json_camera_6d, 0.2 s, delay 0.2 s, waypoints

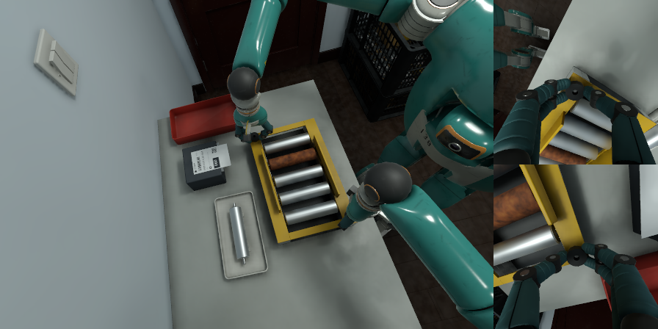R 24 -86 780, 13 40 91, -99 0 15, 19, tips 0 -19 145, 12 17 146, -12 18 146. L 268 129 645, 12 41 90, -72 66 -21, 18, tips 0 19 145, 12 -15 146, -12 -18 146. Base. Camera 1547, -13 -41 -90
{"right": {"position": [0.024, -0.086, 0.780], "rotation": [-0.063, 0.915, -0.398, -0.989, -0.003, 0.148], "gripper": 0.019, "thumb": [0.000, -0.019, 0.145], "index": [0.012, 0.017, 0.146], "middle": [-0.012, 0.018, 0.146]}, "left": {"position": [0.268, 0.129, 0.645], "rotation": [0.680, 0.629, -0.378, -0.724, 0.658, -0.207], "gripper": 0.018, "thumb": [0.000, 0.019, 0.145], "index": [0.012, -0.015, 0.146], "middle": [-0.012, -0.018, 0.146]}, "base": [0.000, 0.000, 0.000]}

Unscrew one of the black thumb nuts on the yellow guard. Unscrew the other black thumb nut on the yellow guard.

{"right": {"position": [0.023, -0.089, 0.780], "rotation": [0.679, 0.627, -0.382, -0.721, 0.666, -0.190], "gripper": 0.019, "thumb": [0.000, -0.021, 0.145], "index": [0.012, 0.018, 0.146], "middle": [-0.012, 0.020, 0.146]}, "left": {"position": [0.269, 0.127, 0.645], "rotation": [0.992, -0.058, -0.109, 0.007, 0.909, -0.417], "gripper": 0.019, "thumb": [0.000, 0.020, 0.145], "index": [0.012, -0.017, 0.146], "middle": [-0.012, -0.019, 0.146]}, "base": [0.000, 0.000, -0.001]}
